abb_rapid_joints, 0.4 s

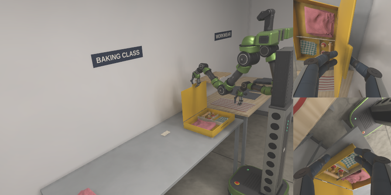R joints 18 -26 119 2 -54 -159, 364 -273 168, 10 25 -96, -82 56 6, 59, tips 0 -39 146, 12 38 147, -12 38 147. L joints -18 31 96 -17 -81 -162, 682 64 423, 15 1 -99, 99 7 15, 23, tips 0 21 145, 12 -19 147, -12 -19 146. Torso joints 819. Base. Camera -526 1801 1040, 72 -61 -32, -67 -73 -10
T_ROB_R: MoveAbsJ [18.3,-26.3,119.4,1.9,-53.8,-158.6], vmax, fine, tool0;
T_ROB_R: g_MoveTo 59.3;
T_ROB_R: Set_thumb [0.0,-38.7,145.6];
T_ROB_R: Set_index [11.5,37.6,146.7];
T_ROB_R: Set_middle [-11.5,37.8,146.6];
T_ROB_L: MoveAbsJ [-18.2,31.1,95.8,-16.5,-80.7,-162.3], vmax, fine, tool0;
T_ROB_L: g_MoveTo 22.6;
T_ROB_L: Set_thumb [0.0,20.6,145.5];
T_ROB_L: Set_index [11.5,-19.2,146.8];
T_ROB_L: Set_middle [-11.5,-19.0,146.1];
Set_torso [818.6];
Set_base [0.0,0.0,0.0];

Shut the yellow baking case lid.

T_ROB_R: MoveAbsJ [18.3,-26.2,119.3,1.8,-53.8,-158.5], vmax, fine, tool0;
T_ROB_R: g_MoveTo 59.7;
T_ROB_R: Set_thumb [0.0,-38.8,145.6];
T_ROB_R: Set_index [11.5,37.8,146.6];
T_ROB_R: Set_middle [-11.5,37.9,146.6];
T_ROB_L: MoveAbsJ [-20.7,22.4,108.9,-18.5,-82.7,-162.1], vmax, fine, tool0;
T_ROB_L: g_MoveTo 21.8;
T_ROB_L: Set_thumb [0.0,19.6,146.2];
T_ROB_L: Set_index [11.5,-19.8,146.4];
T_ROB_L: Set_middle [-11.5,-20.1,146.3];
Set_base [0.0,0.1,0.0];
